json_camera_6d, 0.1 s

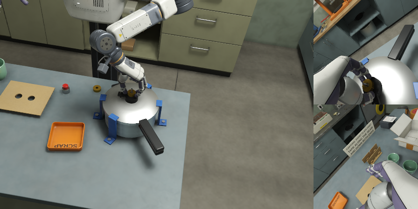R -507 -328 1111, 44 90 0, -89 44 -8, 96, tips 15 -12 123, 21 106 124, 4 106 125, -13 107 122, -28 104 102. L -90 -46 1173, -9 69 72, -99 -11 -2, 27, tips 14 -24 124, 24 -66 126, 5 -66 126, -10 -43 56, -22 -42 51. Camera 1777, 9 -69 -72
{"right": {"position": [-0.507, -0.328, 1.111], "rotation": [0.071, -0.033, -0.997, -0.893, 0.443, -0.078], "gripper": 0.096, "thumb": [0.015, -0.012, 0.123], "index": [0.021, 0.106, 0.124], "middle": [0.004, 0.106, 0.125], "ring": [-0.013, 0.107, 0.122], "little": [-0.028, 0.104, 0.102]}, "left": {"position": [-0.090, -0.046, 1.173], "rotation": [-0.064, 0.718, -0.694, -0.993, -0.112, -0.024], "gripper": 0.027, "thumb": [0.014, -0.024, 0.124], "index": [0.024, -0.066, 0.126], "middle": [0.005, -0.066, 0.126], "ring": [-0.010, -0.043, 0.056], "little": [-0.022, -0.042, 0.051]}}

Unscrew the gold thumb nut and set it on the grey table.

{"right": {"position": [-0.506, -0.328, 1.111], "rotation": [0.071, -0.033, -0.997, -0.893, 0.442, -0.078], "gripper": 0.096, "thumb": [0.015, -0.012, 0.123], "index": [0.021, 0.106, 0.124], "middle": [0.004, 0.106, 0.125], "ring": [-0.013, 0.107, 0.122], "little": [-0.028, 0.104, 0.102]}, "left": {"position": [-0.091, -0.046, 1.173], "rotation": [-0.531, 0.577, -0.621, -0.842, -0.441, 0.310], "gripper": 0.038, "thumb": [0.015, -0.019, 0.124], "index": [0.024, -0.074, 0.126], "middle": [0.006, -0.074, 0.126], "ring": [-0.010, -0.043, 0.059], "little": [-0.022, -0.042, 0.054]}}
